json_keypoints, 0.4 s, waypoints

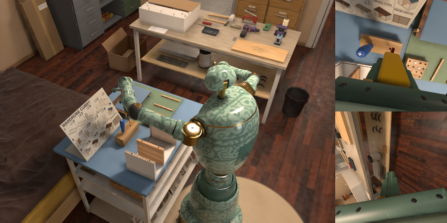R 541 -672 109, 44 -55 -71, -45 55 -71, 0. L 625 231 236, 3 1 -100, 30 -96 0, 42. Base. Camera -575 1053 1562, 51 -51 -69, -70 -71 0
{"right": {"points": [488.8, -605.3, 194.1, 545.9, -677.1, 116.2, 536.9, -666.2, 102.0]}, "left": {"points": [621.5, 230.3, 356.4, 634.1, 201.9, 236.4, 615.8, 260.9, 236.5]}, "base": [0.0, 0.0, 0.000]}

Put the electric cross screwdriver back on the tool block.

{"right": {"points": [488.6, -605.4, 194.1, 545.8, -677.2, 116.2, 536.8, -666.3, 102.0]}, "left": {"points": [618.4, 231.4, 350.5, 625.2, 222.5, 230.5, 618.9, 243.0, 230.5]}, "base": [0.2, -0.2, 0.000]}
